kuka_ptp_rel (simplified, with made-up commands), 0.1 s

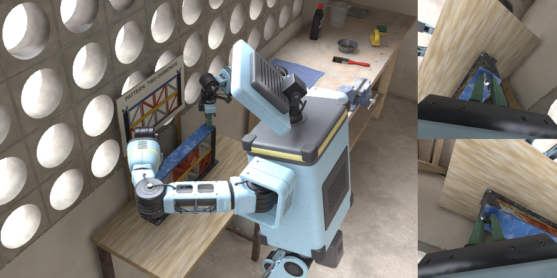R joints 96 40 -80 96 -95 96 -165, 498 -213 227, 0 0 -100, -64 77 0, 16. L joints 102 41 -88 95 -91 91 166, 500 217 226, -1 0 -100, 93 37 0, 15. Torso joints 494. Base. Camera -373 1205 1453, 41 -67 -62, -85 -53 1

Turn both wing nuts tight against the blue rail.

R: GRIP(0.0)
L: GRIP(1.1)
